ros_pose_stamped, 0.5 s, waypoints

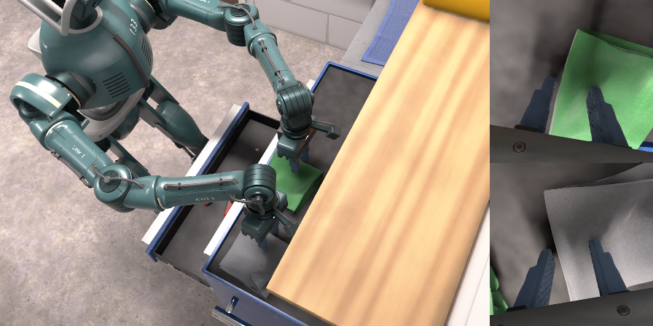R 636 -209 411, 7 -12 -99, -7 -99 11, 37. L 614 -7 415, 10 -10 -99, -2 -100 10, 35. Base. Camera 886 -516 1417, -34 38 -86, 86 49 -12
right_pose: {position: {x: 0.6355, y: -0.2093, z: 0.4110}, orientation: {x: 0.997, y: -0.031, z: 0.037, w: 0.057}}
right_gripper: {position: 0.0374}
left_pose: {position: {x: 0.6140, y: -0.0069, z: 0.4148}, orientation: {x: 0.998, y: -0.009, z: 0.048, w: 0.048}}
left_gripper: {position: 0.0346}
base: {forward: 0.0000, left: 0.0000, turn_left: 0.000}

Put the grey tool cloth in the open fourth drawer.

right_pose: {position: {x: 0.6353, y: -0.2093, z: 0.4022}, orientation: {x: 0.997, y: -0.035, z: 0.037, w: 0.058}}
left_pose: {position: {x: 0.6138, y: -0.0071, z: 0.4043}, orientation: {x: 0.998, y: -0.008, z: 0.046, w: 0.051}}
base: {forward: 0.0001, left: 0.0001, turn_left: 0.000}
